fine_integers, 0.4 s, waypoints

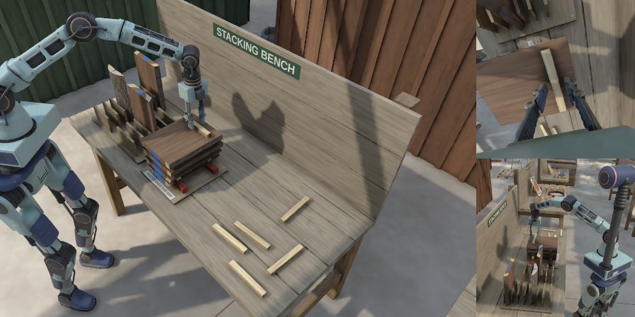R 620 258 222, 0 0 -100, 62 78 1, 42. Base. Camera 959 -888 1144, -11 72 -69, 99 15 1
61973,25814,22208,10350,29627,76,4180,0,0,0

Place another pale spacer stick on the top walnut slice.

65995,21907,24817,14873,27571,92,4183,6,-4,0
